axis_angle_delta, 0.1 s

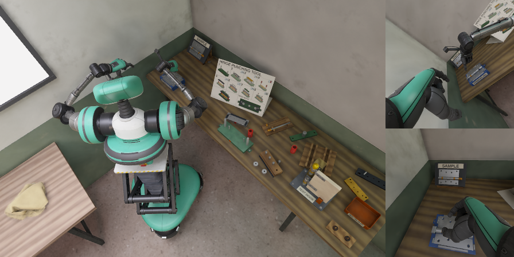R 650 -121 128, 44 41 -80, 51 -85 -14, 17, tips 15 24 125, 15 69 125, 7 44 72, -10 41 63, -22 39 59. L 489 102 275, 36 -12 -93, -60 73 -33, 54, tips 15 1 124, 15 -93 125, 6 -44 74, -10 -40 66, -22 -39 59. Base. Camera -674 -442 1402, 54 10 -84, 1 -99 -11

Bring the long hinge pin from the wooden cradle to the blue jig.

right position: -0.6 -1.8 1.8; rotation: 0.23 0.59 -0.78 9.0; gripper: 1.7; thumb: 0.0 0.0 -0.1; index: 0.0 -0.1 0.0; middle: -0.1 0.0 0.1; ring: 0.0 0.0 0.2; little: 0.0 0.0 0.1
left position: 0.0 0.0 0.0; gripper: 5.4; thumb: 0.0 0.0 0.0; middle: 0.0 0.0 0.0; ring: 0.0 0.0 0.0; little: 0.0 0.0 0.0
